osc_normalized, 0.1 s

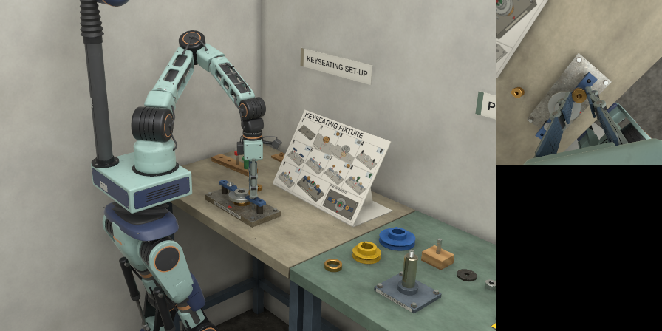R 306 -156 97, 1 0 -100, -57 -82 0, 31. Base. Camera -878 -1655 988, 56 73 -39, 79 -62 -1

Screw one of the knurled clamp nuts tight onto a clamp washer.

[0.002, 0.002, 0.000, 0.002, 0.006, -0.099, 0.61, 0.000, 0.000, 0.000]
